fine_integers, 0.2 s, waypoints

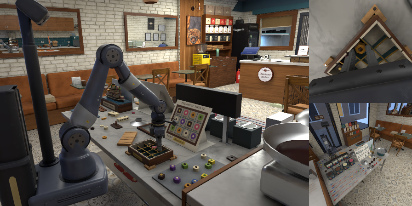R 462 24 43, 0 0 -100, -31 -95 0, 28. Base. Camera 19 -913 561, 40 88 -26, 91 -42 -3
46212,2388,4272,-31006,4863,-44,2811,0,0,0

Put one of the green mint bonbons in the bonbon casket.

46167,2333,4622,-31001,4859,-59,2811,12,-22,1
